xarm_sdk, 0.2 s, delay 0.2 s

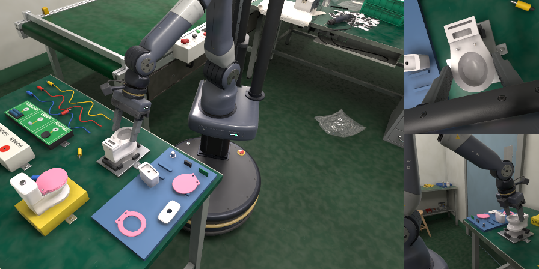R 429 -248 901, 38 -18 -91, -43 -90 0, 64. Base. Camera 1012 57 1513, -71 -8 -69, -17 98 6
arm.set_servo_cartesian([429.0, -248.2, 901.0, -179.9, -24.8, -25.3])
arm.set_gripper_position(492)
base.move(0.0, 0.0, 0.0)

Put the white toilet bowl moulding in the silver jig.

arm.set_servo_cartesian([429.5, -248.4, 895.9, -180.0, -24.8, -25.1])
arm.set_gripper_position(415)
base.move(0.0, -0.2, 0.0)
